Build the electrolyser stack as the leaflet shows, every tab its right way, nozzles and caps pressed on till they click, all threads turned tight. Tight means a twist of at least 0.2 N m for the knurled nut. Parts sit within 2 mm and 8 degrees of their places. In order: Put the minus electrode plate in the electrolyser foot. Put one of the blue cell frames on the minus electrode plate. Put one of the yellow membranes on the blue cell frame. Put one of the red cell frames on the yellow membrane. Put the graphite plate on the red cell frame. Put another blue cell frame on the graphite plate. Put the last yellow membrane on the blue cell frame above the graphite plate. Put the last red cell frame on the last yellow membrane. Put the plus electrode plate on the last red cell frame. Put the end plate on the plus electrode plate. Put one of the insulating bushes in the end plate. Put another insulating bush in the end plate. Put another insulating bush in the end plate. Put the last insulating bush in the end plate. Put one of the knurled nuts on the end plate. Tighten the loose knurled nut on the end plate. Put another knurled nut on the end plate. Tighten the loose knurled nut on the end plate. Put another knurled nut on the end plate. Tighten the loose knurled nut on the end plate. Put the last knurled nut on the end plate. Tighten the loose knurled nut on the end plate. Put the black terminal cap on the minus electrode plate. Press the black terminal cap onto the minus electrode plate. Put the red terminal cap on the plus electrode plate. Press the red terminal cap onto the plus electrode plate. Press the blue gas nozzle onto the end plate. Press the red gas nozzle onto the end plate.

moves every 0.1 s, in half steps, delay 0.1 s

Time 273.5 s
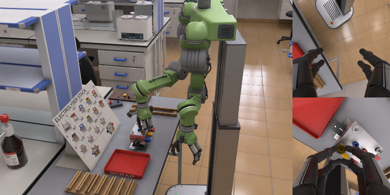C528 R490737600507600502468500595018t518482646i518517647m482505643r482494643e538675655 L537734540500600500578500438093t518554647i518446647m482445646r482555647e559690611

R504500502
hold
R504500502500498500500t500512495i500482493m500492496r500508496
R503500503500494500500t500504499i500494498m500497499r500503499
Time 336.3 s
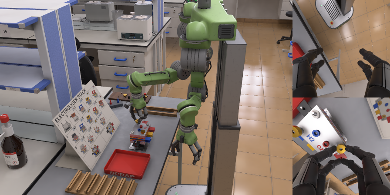C528 R481737628506600504443500582019t518482647i518517646m482506643r482494643e543679667 L537734540500600500578500438093t518554647i518446647m482445646r482555647e559688612

R504500491500568500500i501480492e502498501
R505500498500526500500t500516494i501478491m500491496r500509496e502498501
Ri501478491
Rt500515494i501479491r500508496
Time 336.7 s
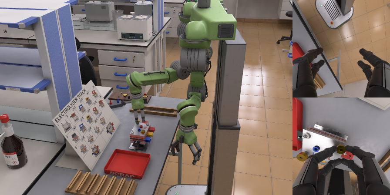C528 R482737626507600501491500600018t518483647i518517647m482506643r482494643e542679667 L537734540500600500578500438093t518554647i518446647m482445646r482555647e559688612

R504498502500500500500i501480491m500492496
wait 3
Rt501512495i501483493m500493497r500507497
Rt500505498i500493498m500497499r500503499
Rt500499500i500501500m500501500r500499500
Rt500499500i500501500m500501500r500499500
Rt500499500i500502500m500502500r500498500
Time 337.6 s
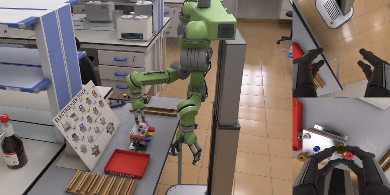C528 R482736626507600501492500600020t518481647i518518647m482506643r482493643e542679667 L537734540500600500578500438093t518554647i518446647m482445646r482555647e559688612

Rt500498500i500502500m500502500r500498500
Rt500497500i500503500m500503500r500497500
hold
Rt500499499i500501499m500507501r500494501
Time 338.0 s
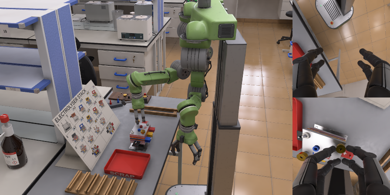C528 R482736626507600501492500600026t518479647i518520647m482509643r482491643e542679667 L538734540500600500578500438093t518554647i518446647m482445646r482555647e559688612

Rt500501499m500509502r500492502
R502500501500498500500i500499500m500509503r500492503
R504500502500480500500r500494502
R506500507500458500500m500504501r500496501
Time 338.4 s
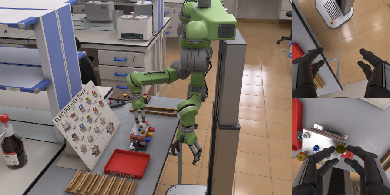C528 R482736626507600501491500600027t518478646i518521646m482517645r482483645e542679667 L537734540500600500578500438093t518554647i518446647m482445646r482555647e559688612

R498500508500428500500
R489500506500404500500
R485500504500392500500
R488500503500388500500e495528496 Le500498500
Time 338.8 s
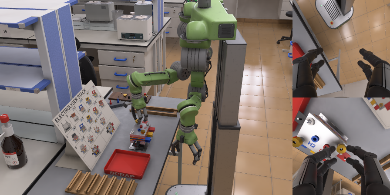C528 R481737627506600504445500584026t518479646i518521647m482521646r482480646e542681666 L538734540500600500578500438093t518554647i518446647m482445646r482555647e559688612

R492500503500386500500
R494500504500386500500
R493498501500386500500
R494500499500388500500
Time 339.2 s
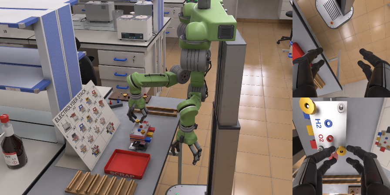C528 R479737628501600507401500516026t518479646i518521647m482521646r482480646e542686666 L537734540500600500578500438093t518554647i518446647m482445646r482555647e559688612

R493498497500388500500
R493498497500388500500
R495500496500386500500
R496500494500386500500
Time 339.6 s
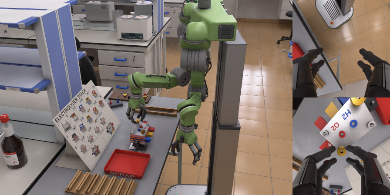C528 R477737627495600505429500430026t518479646i518521647m482521646r482480646e542691666 L537734540500600500578500438093t518554647i518446647m482445646r482555647e559688612

R497500492500388500500
R500500491500388500500
R502498492500386500500
R503498493500386500500
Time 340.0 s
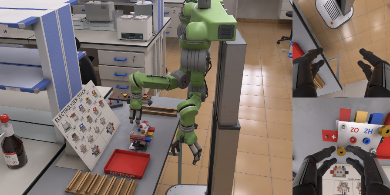C528 R476737625493600499504500400026t518479646i518521647m482521646r482480646e542695666 L537734540500600500578500438093t518554647i518446647m482445646r482555647e559688612

R504498491500388500500
R506500492500388500500
R507500494500386500500
R508500497500386500500
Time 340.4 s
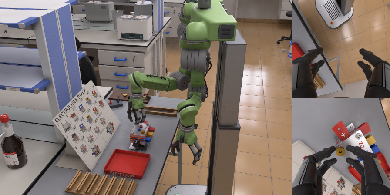C528 R477737624495600495569500428026t518479646i518521647m482521646r482480646e542697666 L537734540500600500578500438093t518554647i518446647m482445646r482555647e559688612

R510500498500388500500
R511498501499388502500
R511498501499388502500
R511500501500388500500e495494496
